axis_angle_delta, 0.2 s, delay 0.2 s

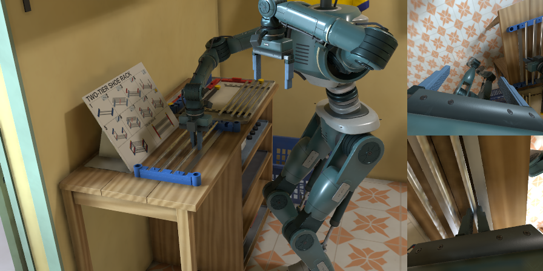R 489 -16 27, 0 0 -100, -86 52 -1, 11. L 299 279 352, -1 0 -100, 48 -88 0, 110. Base. Camera 694 1524 784, -14 -90 -42, -98 17 -5

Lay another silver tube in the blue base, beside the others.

right position: 0.0 -0.1 0.0; rotation: 0.72 -0.69 0.03 0.3; gripper: 2.6
left position: 0.0 0.0 0.0
base: 0.0 0.0 0.0
